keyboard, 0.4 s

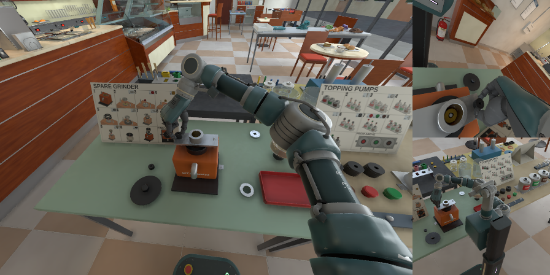R -102 352 358, 0 100 0, -76 0 -64, 9, tips 14 30 124, 16 65 125, 6 45 63, -10 43 56, -22 41 51. Base. Head 6 46. Camera 556, 0 72 69, 100 0 0

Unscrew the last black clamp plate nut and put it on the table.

> a1 f1 q44 x9
